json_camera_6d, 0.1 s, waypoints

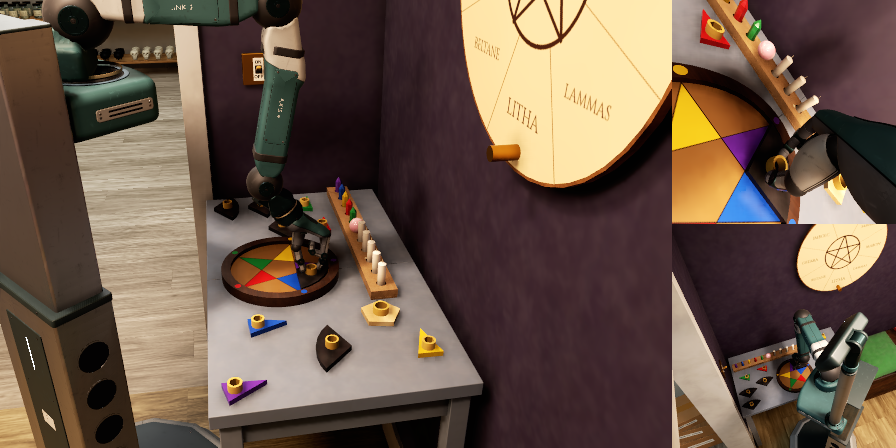R -56 94 1415, -4 94 33, 93 -9 36, 11, tips 16 29 124, 15 65 125, 6 45 63. Base. Camera 782, 1 -89 -46
{"arm": {"position": [-0.056, 0.094, 1.415], "rotation": [-0.370, -0.325, 0.870, 0.928, -0.086, 0.363], "gripper": 0.011, "thumb": [0.016, 0.029, 0.124], "index": [0.015, 0.065, 0.125], "middle": [0.006, 0.045, 0.063]}, "base": [0.000, 0.000, 0.000]}

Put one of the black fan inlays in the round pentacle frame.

{"arm": {"position": [-0.054, 0.095, 1.415], "rotation": [-0.371, -0.326, 0.869, 0.928, -0.087, 0.363], "gripper": 0.000, "thumb": [0.017, 0.036, 0.123], "index": [0.017, 0.058, 0.123], "middle": [0.006, 0.045, 0.063]}, "base": [0.000, 0.000, 0.000]}
